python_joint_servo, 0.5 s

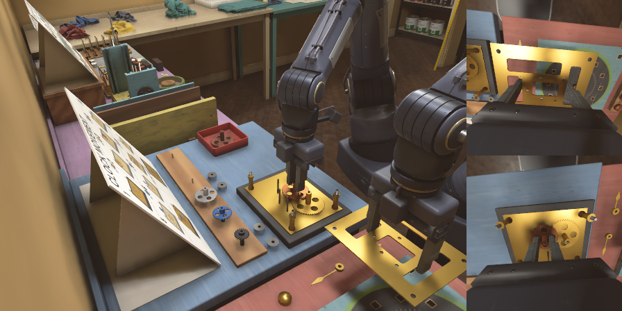R joints -48 35 -29 100 -3 56 23, 430 -55 57, 0 0 -100, -2 100 0, 20. L joints -44 22 -45 101 -5 63 4, 431 209 105, 0 0 -100, -1 100 0, 88. Torso joints 453. Base. Camera 835 442 553, -38 -74 -55, -87 48 -5
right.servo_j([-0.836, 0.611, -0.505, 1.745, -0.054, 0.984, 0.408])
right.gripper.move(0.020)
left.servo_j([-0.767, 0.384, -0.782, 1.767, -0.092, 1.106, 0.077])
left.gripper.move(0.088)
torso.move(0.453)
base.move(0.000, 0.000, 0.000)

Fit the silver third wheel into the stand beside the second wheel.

right.servo_j([-0.848, 0.567, -0.511, 1.680, -0.069, 1.091, 0.408])
left.servo_j([-0.768, 0.383, -0.782, 1.764, -0.092, 1.109, 0.077])
left.gripper.move(0.078)
base.move(0.000, 0.000, -0.001)
